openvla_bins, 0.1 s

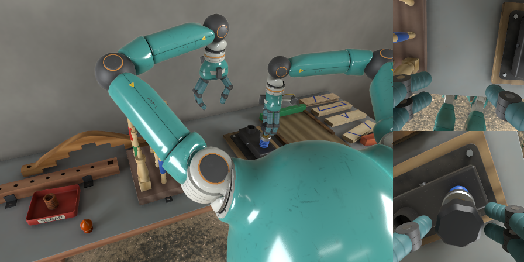R 266 -18 989, 0 79 61, 1 61 -79, 53, tips 0 -36 145, 12 34 146, -12 34 146. L 54 -97 865, 0 79 62, 93 -23 29, 54, tips 0 36 145, 12 -35 146, -12 -35 147. Base. Camera 742, 0 -79 -61

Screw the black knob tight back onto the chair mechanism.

128 127 128 128 95 103 108 128 128 128 128 128 128 128 128 128 128 128 128 128 128 128 111 128 128 128 128 128 128 128 128 128 128 128 128
